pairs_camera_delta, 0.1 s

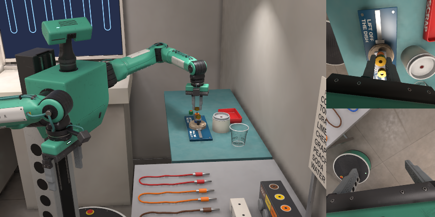R -273 186 1026, 2 92 38, -38 36 -85, 110. L 173 -6 1852, 3 93 38, 98 6 -21, 23. Base. Camera 812, -2 -92 -38

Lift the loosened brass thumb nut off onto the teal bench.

R: position x=+0 y=+0 z=+0 rotation rx=+0.0 ry=+0.0 rz=+0.0 | L: position x=+5 y=-12 z=+3 rotation rx=+0.5 ry=+18.9 rz=+7.9 grip=-10 | base forward=+0 left=+0 turn_left=+0.0
